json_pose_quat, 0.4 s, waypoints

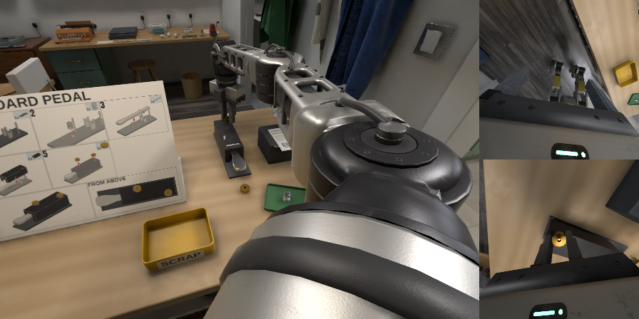R 444 -646 76, 0 0 -100, -99 17 0, 25. L 367 168 315, 0 0 -100, 0 -100 0, 110. Base. Head -61 40. Camera 81 -74 455, 37 -67 -64, -87 -49 0
{"right": {"position": [0.444, -0.646, 0.076], "rotation": [0.001, 0.644, -0.765, 0.000], "gripper": 0.025}, "left": {"position": [0.367, 0.168, 0.315], "rotation": [0.000, -1.000, -0.001, 0.000], "gripper": 0.110}, "base": [0.000, 0.000, 0.000], "head": [-1.064, 0.697]}

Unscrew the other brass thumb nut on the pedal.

{"right": {"position": [0.444, -0.645, 0.076], "rotation": [-0.003, 0.906, -0.423, 0.002], "gripper": 0.040}, "left": {"position": [0.368, 0.168, 0.315]}}
